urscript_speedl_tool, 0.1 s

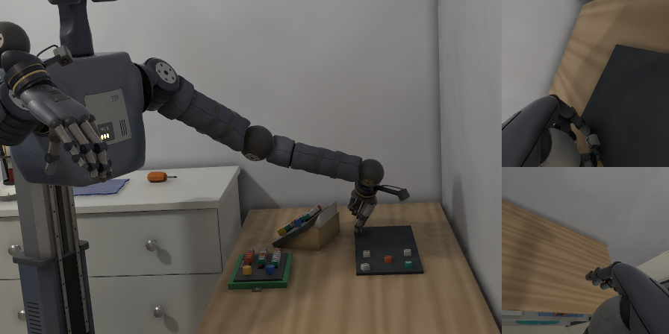R -285 233 1178, 0 100 0, 85 0 -52, 96, tips 15 -12 123, 21 106 124, 4 106 125, -13 107 122, -28 104 102. L 260 650 2136, -37 92 14, -35 0 -94, 11, tips 15 -28 124, 16 -65 125, 6 -43 74, -10 -40 66, -22 -39 60. Base. Camera 675, -2 21 98, 100 7 0

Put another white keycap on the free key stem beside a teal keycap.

speedl(in_tool([0.000, 0.000, 0.000, 0.00, 0.00, 0.00]), a=5) # right
rq_move(0) # right
set_thumb([0.000, 0.000, 0.000]) # right
set_index([0.000, 0.000, 0.000]) # right
set_middle([0.000, 0.000, 0.000]) # right
set_ring([0.000, 0.000, 0.000]) # right
set_little([0.000, 0.000, 0.000]) # right
speedl(in_tool([0.000, 0.000, 0.000, 0.00, 0.00, 0.00]), a=5) # left
rq_move(238) # left
set_thumb([0.000, -0.010, 0.000]) # left
set_index([0.000, 0.010, 0.000]) # left
set_middle([0.000, 0.000, 0.000]) # left
set_ring([0.000, 0.000, 0.000]) # left
set_little([0.000, 0.000, 0.000]) # left
set_base([0.000, 0.000, 0.00])
